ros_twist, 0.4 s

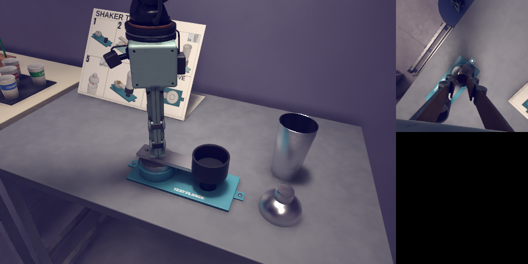R 466 -494 88, 0 -1 -100, 85 53 0, 30. Camera 21 -746 467, 78 27 -56, 36 -93 5

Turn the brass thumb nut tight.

twist: {linear: {x: 0.001, y: 0.000, z: 0.000}, angular: {x: 0.02, y: 0.01, z: -1.51}}
gripper: {position: 0.000}
